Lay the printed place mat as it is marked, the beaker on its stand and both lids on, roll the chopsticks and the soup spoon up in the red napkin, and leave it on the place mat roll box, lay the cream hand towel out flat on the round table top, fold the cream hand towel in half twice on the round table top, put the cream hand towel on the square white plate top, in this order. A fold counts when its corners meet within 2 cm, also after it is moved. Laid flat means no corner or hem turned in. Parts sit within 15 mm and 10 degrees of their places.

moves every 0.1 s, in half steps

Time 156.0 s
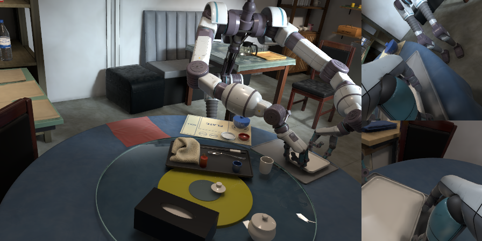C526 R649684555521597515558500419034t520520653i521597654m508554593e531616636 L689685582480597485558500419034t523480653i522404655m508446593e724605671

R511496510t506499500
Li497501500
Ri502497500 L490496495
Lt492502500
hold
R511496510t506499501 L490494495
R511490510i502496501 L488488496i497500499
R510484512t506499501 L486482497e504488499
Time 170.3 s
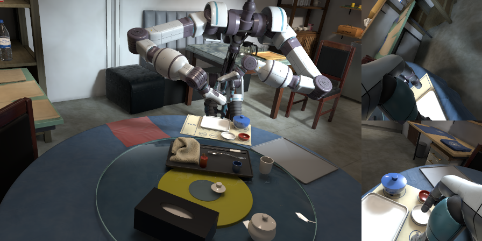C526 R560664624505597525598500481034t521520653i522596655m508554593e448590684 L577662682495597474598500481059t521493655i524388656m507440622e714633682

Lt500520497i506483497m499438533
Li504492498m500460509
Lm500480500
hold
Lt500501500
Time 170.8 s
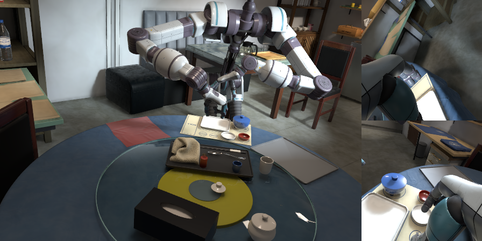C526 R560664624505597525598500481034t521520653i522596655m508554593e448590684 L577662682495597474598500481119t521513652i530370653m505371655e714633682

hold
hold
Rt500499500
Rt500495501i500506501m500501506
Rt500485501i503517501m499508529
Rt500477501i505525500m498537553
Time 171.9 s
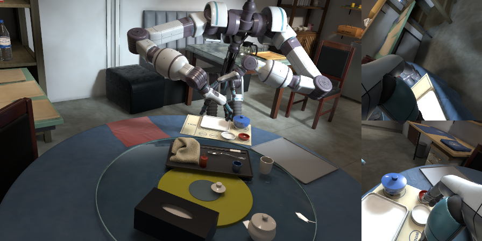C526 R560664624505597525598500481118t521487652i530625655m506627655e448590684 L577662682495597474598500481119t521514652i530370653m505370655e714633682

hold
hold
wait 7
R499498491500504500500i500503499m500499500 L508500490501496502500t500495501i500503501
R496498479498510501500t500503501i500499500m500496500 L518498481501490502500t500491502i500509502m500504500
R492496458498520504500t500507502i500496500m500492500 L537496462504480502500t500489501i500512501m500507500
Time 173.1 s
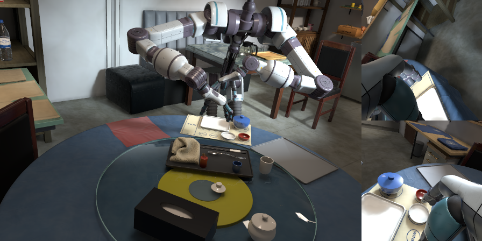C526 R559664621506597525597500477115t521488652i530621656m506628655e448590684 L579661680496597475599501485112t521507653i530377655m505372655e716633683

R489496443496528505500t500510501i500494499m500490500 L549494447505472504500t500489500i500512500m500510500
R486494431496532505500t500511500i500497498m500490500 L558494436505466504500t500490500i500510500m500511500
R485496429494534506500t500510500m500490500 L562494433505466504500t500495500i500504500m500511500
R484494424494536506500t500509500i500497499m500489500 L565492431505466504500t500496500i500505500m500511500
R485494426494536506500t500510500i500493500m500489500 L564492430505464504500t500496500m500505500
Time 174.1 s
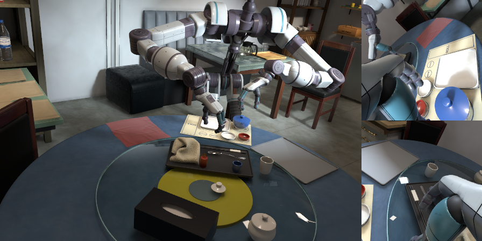C526 R552661584508599515567506426060t521518654i529600655m506598655e452589678 L611658647502599484589506545080t521491653i530392655m506391655e739625701

R486494423493536507500t500502500i500496500m500497500 L562492431504466502500m500501500
R485494426494536506500i500497500 L564492430505464504500
R485494426494536506500t500508499i500494499m500496499 L563492432505464504500e520484516
R485494426493536507500t500501500i500499500m500499500 L565494431505464504500
R487494425493536507500 L563492432504464502500
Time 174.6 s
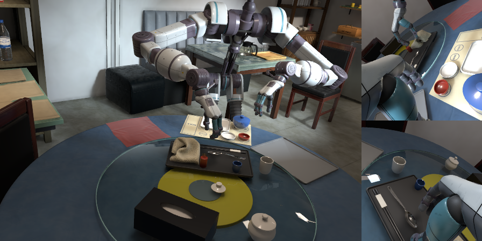C526 R548659565507599508540505408052t521522653i529595655m506595654e457591671 L627656629502599490571505571080t522492653i530392655m506391655e744621705

R485496426494536506500t500497500m500502500 L563494432504464502500
R484496424495536508500m500501500 L563492432504466502500
R485496426494534509500e536504460 L565492431505466504500
R487494425493534507500 L565494431505464504500
R488494427493536507500 L565492431504464502500e502490492
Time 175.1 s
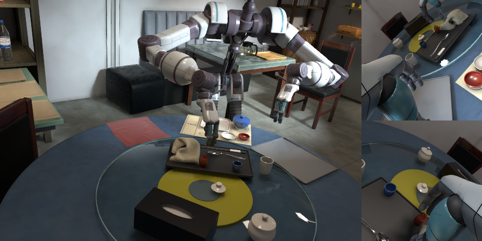C526 R544658548504600503513503401055t521520653i529596655m506596654e466593662 L642654614502600495548503588080t522492653i530392655m506391655e745620705

R487498429494534506500 L561492432504466502500e500490488
R489506443494528506500 L562492433504466502500e497490488
R492518458496520505500 L556496440504468502500
R496532479498512504500 L543496455503476501500
R499538491 L526496471501484502500
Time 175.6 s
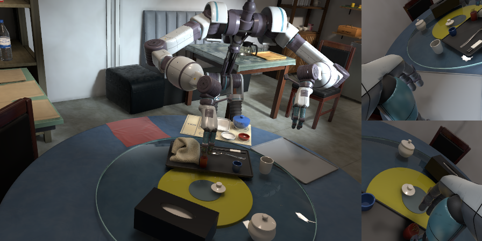C526 R542661535501600500491500400055t521520653i529596655m506596654e475596654 L656652599500600500522500597080t522492653i530392655m506391655e745618702

R499532498 L512496485
R500520500 L504498495
L500500500499500498500
hold
R500500500
hold
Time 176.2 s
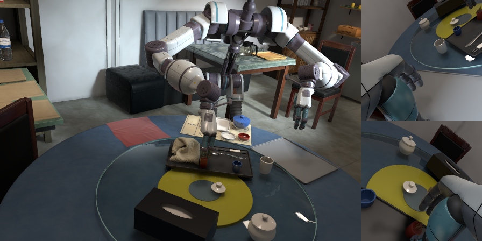C526 R542666535500600500491500400055t521520653i529596655m506596654e476599654 L658652597500600499519501598080t522492653i530392655m506391655e744618702

hold
R500504500t500502500i500499500
R500510500t500505500i500496500m500498500
R499520498t500501500i500499500m500499500
R497526499t500504500i500497500m500498500
R497532499t500499500i500501500m500499500
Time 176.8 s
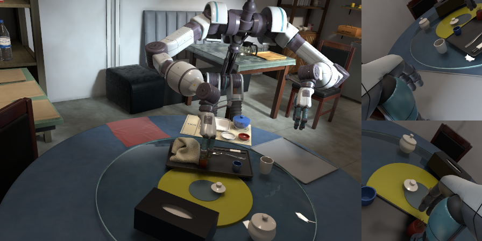C526 R542669535500600500491500400051t521523653i529594655m506595654e477600655 L658652597500600499519501598080t522492653i530392655m506391655e744618702

R496534498
R496534498
R497530499e504506499
R497522499
R499514498
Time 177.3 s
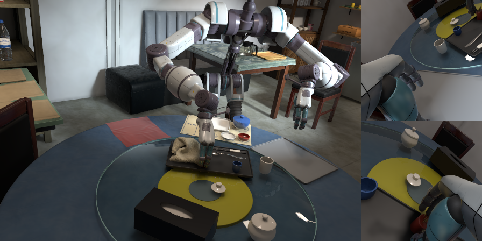C526 R541677534500600500491500400051t521522653i529594655m506594654e478603655 L658652597500600499519501598080t522492653i530392655m506391655e744618702

hold
hold
hold
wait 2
Rt500503500i500496500m500497500
Rt500505500i500494500m500495500
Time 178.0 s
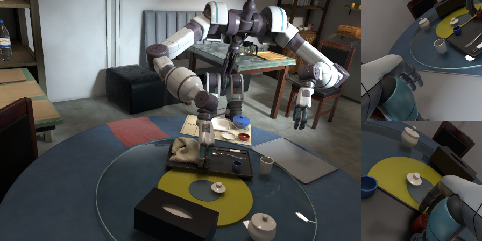C526 R541678534500600500491500400048t521523653i529592655m506592654e478603655 L658652597500600499519501598080t522492653i530392655m506391655e744618702

Rm500495500
Rt500504500i500494500m500495500
Rt500504500i500494500m500495500
Rt500504500i500494500m500495500
Rt500504500i501494500m500495500
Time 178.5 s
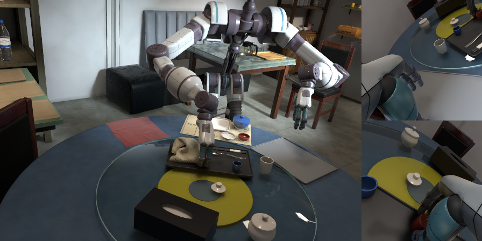C526 R541678534500600500491500400034t522529653i529584655m506585654e478603655 L658652597500600499519501598080t522492653i530392655m506391655e744618702

Rt500504500i501494500m500495500
Rt500505500i500494500m500495500
Rt500505500i500494500m500495500
Rt500499500i500499500m500495500
Rt500499500m500498500
Rt500507498i500495498m500500499
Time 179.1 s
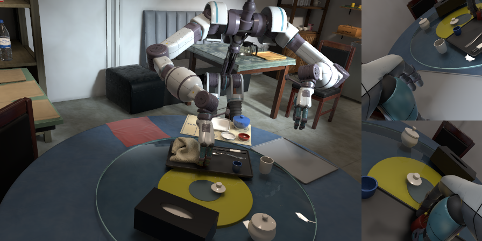C526 R541678534500600500491500400026t521531654i530578655m506577655e478603655 L658652597500600499519501598080t522492653i530392655m506391655e744618702

Rt501513498i499492498m500499499
Rt501512498
hold
Ri500492498m500497499
hold
hold
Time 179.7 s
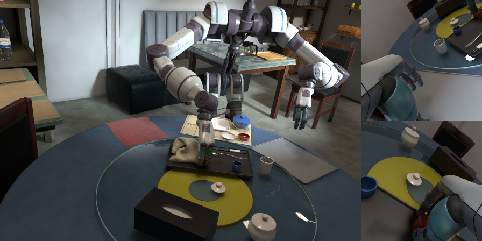C526 R541678534500600500491500400023t521533654i530577655m506578654e478603655 L658652597500600499519501598080t522492653i530392655m506391655e744618702

R500496500t501511498
R503490501
R504478499
R506470501t502511497i500491497
R506464501t502512497
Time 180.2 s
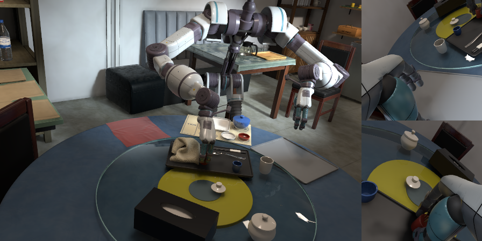C526 R542673534500600500491500400023t521533653i530577655m506578654e478602655 L658652597500600499519501598080t522492653i530392655m506391655e744618702

R507464503
R507464507
R506468517
R507478536500498500500e475484514
R508488557t502513497i499491497
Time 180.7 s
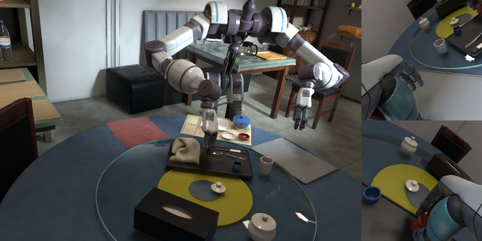C526 R544666540500600499492499400023t521534653i531577655m506578654e475599656 L658652597500600499519501598080t522492653i530392655m506391655e744618702

R506496575503498501500m500496498
R507500584502496499500
R504500586
R505502588502496499500e458490542
R505500585e460486538
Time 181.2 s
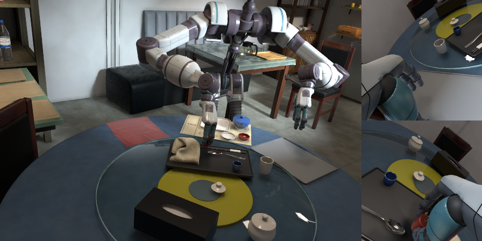C526 R545666561500600499495499400023t521534653i530577655m505577654e464597666 L658652597500600499519501598080t522492653i530392655m506391655e744618702

R506502587503496501500e465486537
R506504587e466490539
R505500585e467488538 L500498500
R505504588502498499500e467490538
R506502587500496500500e469488537
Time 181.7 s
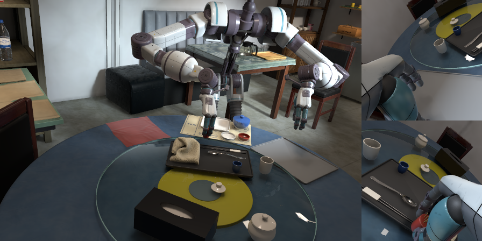C526 R546666583500600500497500400023t521534653i530577655m505577654e455594676 L658652597500600499519501598080t522492653i530392655m506391655e744618702

R505500585501496502500
R505500585503496501500
R506500587
R506500587502496499500
R507502584
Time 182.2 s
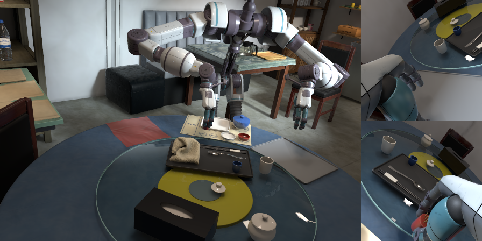C526 R548666605500600500500500400023t521534653i530577655m505577654e448592685 L658652597500600499519501598080t522492653i530392655m506391655e744618702

R506504582
R503512574501498502500e483486525
R501522564
R497532550
R496542541
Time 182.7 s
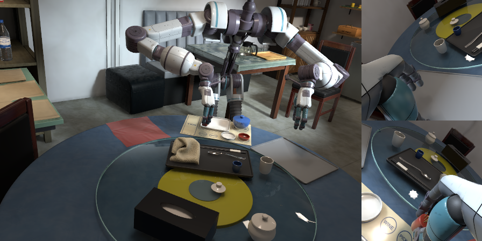C526 R548671621499600500501500400023t521534653i530577655m505577654e444590692 L658652597500600499519501598080t522492653i530392655m506391655e744618702

R495544529502500499500
R498542518
R498538508
R499534503
R500526500
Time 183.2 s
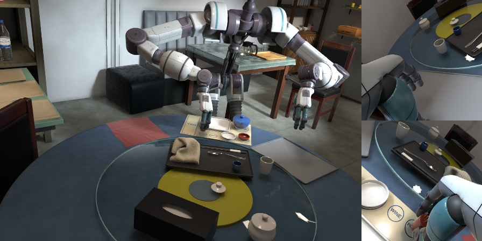C526 R547681625500600500501500400023t521534653i530577655m505577654e444593694 L658652597500600499519501598080t522492653i530392655m506391655e744618702

R501518502
R500508500
hold
hold
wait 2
R500502500m501497500
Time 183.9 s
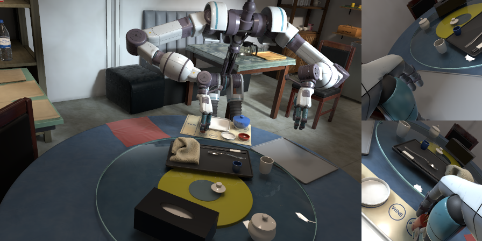C526 R547683625500600500501500400023t521534653i530577655m505577654e445594694 L658652597500600499519501598080t522492653i530392655m506391655e744618702

R499506498
R501508497
R501510497
R502508499
R500506500
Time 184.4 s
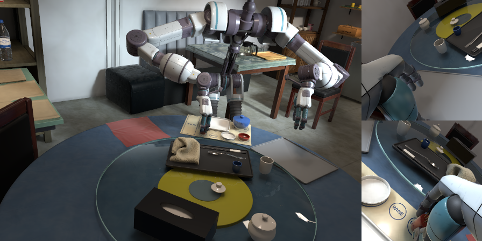C526 R547685624500600500501500400023t521534653i530577655m506578655e445595693 L658652597500600499519501598080t522492653i530392655m506391655e744618702

R502504499
hold
hold
hold
Rt501507499i500495499m500498499
Rt499500500i500499500m500499500
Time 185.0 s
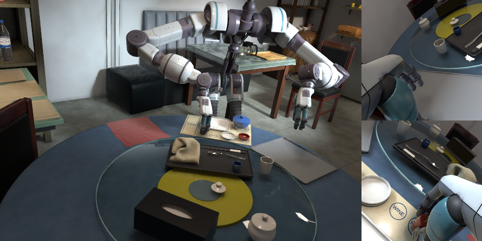C526 R548685624500600500501500400023t521533653i530577655m506578655e445596693 L658652597500600499519501598080t522492653i530392655m506391655e744618702

Rt500499500i500501500m500501500
hold
Rt500500499i500501500m500502500
Rt500499500i500501500m500502500
Rt500495500i500506500m500506500
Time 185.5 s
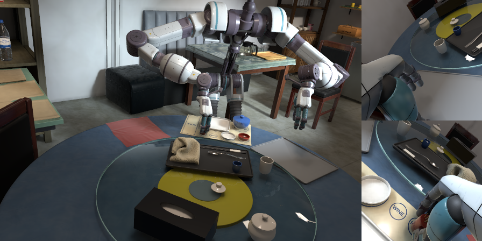C526 R548685624500600500501500400027t521531653i530579655m506580655e445596693 L658652597500600499519501598080t522492653i530392655m506391655e744618702

Rt500493500i500511500m500509500
Rt501491500i500512500m500511500
Ri499509500m500508500
Rt500498500
hold
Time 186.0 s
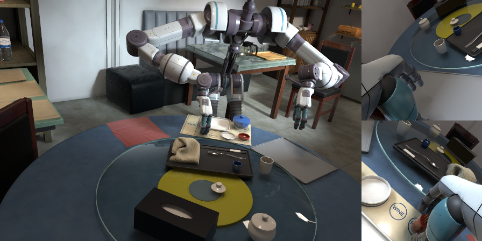C526 R548685624500600500501500400050t521522653i530593655m506593655e445596693 L658652597500600499519501598080t522492653i530392655m506391655e744618702

Rt500501500
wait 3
R500494500t500499500i500501500m500502500
R500486500
R500474500
R498464501
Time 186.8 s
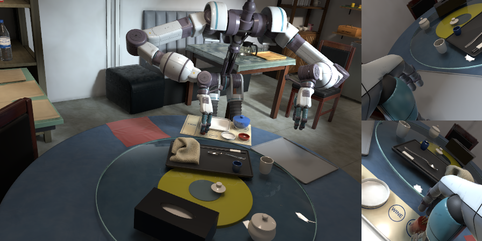C526 R548682624500600500501500400051t521522653i530594655m506595655e445594693 L658652597500600499519501598080t522492653i530392655m506391655e744618702

R498458501
R499456498
R503458491t500496500i500504500m500503500
R507462481t500495500i500505500m500505500e501484487
R513472461500498500500
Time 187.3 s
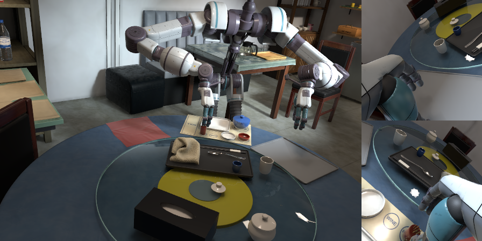C526 R548672623500600500501500400057t521519653i530597655m506597655e444590693 L658652597500600499519501598080t522492653i530392655m506391655e744618702

R518480440
R523488425
R525492417
R525492414
R526494416500498500500e535516448
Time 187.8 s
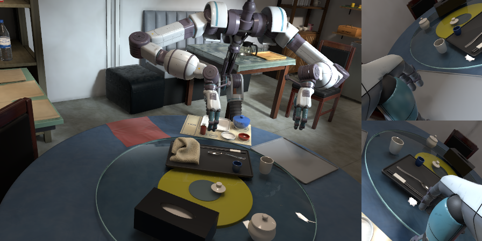C526 R554669604500600501502501400061t521517653i530599655m506600655e451595682 L658652597500600499519501598080t522492653i530392655m506391655e744618702

R526492416
R526490416497498499500
R525492417
R525492417
R526492416e544508450
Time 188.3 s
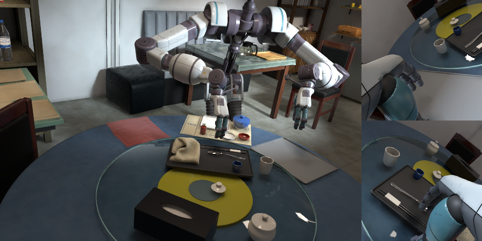C526 R561666581500600501503501400061t521517653i530599655m506600655e461599670 L658652597500600499519501598080t522492653i530392655m506391655e744618702

R526492416500498500500
R525492414
R526492416497498499500
R526494416
R526492416e551502454
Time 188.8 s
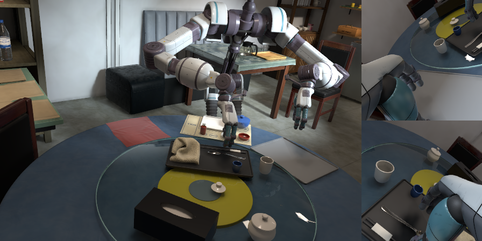C526 R568665559500600501505501400061t521517653i530599655m506600655e473601658 L658652597500600499519501598080t522492653i530392655m506391655e744618702

R526492416498498501500e553498453
R526492416e555498457
R525494417e558502457
R525492417e559498459
R523500425
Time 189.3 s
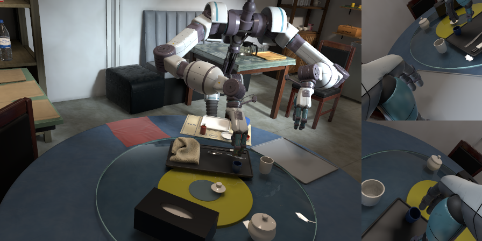C526 R574663538500600501506501400061t521517653i530599655m506600655e488601646 L658652597500600499519501598080t522492653i530392655m506391655e744618702

R520504435497498499500
R512516456
R506526477
R503528493
R499520498
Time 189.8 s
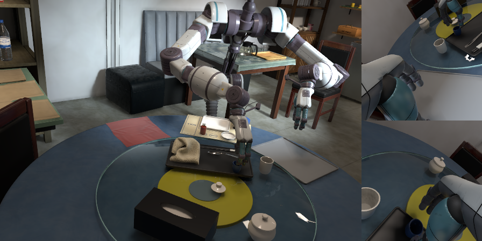C526 R577667530500600500507500400061t521517653i530599655m506600655e497603642 L658652597500600499519501598080t522492653i530392655m506391655e744618702

hold
hold
hold
hold
R500506500
R500510500
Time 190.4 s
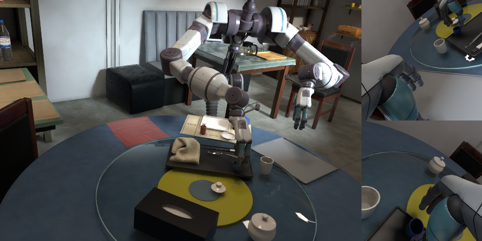C526 R577669530500600500506500400061t521517653i530599655m506600655e497604642 L658652597500600499519501598080t522492653i530392655m506391655e744618702

R500516500
R500520500
R502528499
R502530499e507506500
R501528497
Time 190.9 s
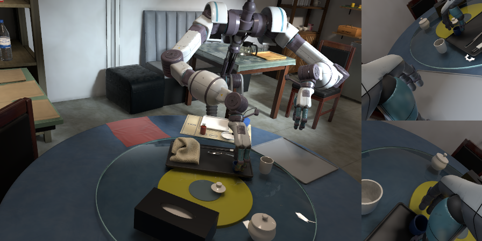C526 R577675530500600500506500400061t521517653i530599655m506600655e498606642 L658652597500600499519501598080t522492653i530392655m506391655e744618702

R499522498
R500520500
R500514500
hold
hold
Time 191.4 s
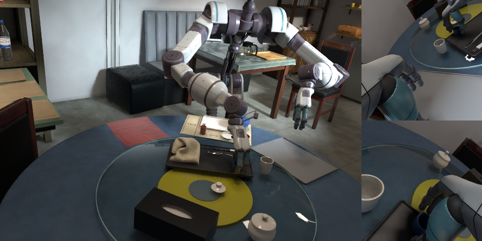C526 R577678530500600500506500400061t521517653i530599655m506600655e499607643 L658652597500600499519501598080t522492653i530392655m506391655e744618702

hold
Rt500503500i500497500m500497500
Rt500507500i500494500m500494500
hold
Rt500505500i500493500m500494500
Rt500504500i500493500m500494500
Rt500504500i500493500m500494500
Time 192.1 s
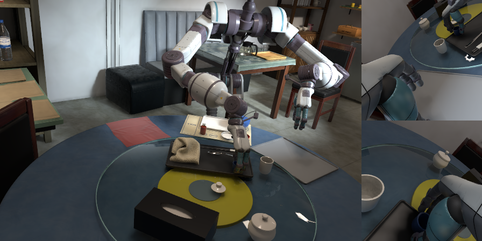C526 R577678530500600500506500400045t521525653i530589655m506591655e499607643 L658652597500600499519501598080t522492653i530392655m506391655e744618702

Rt500504500i500493500m500494500
Rt500504500i500493500m500494500
Rt500505500i500493500m500494500
Rt500500499i500497499m500494499
Rm500494499
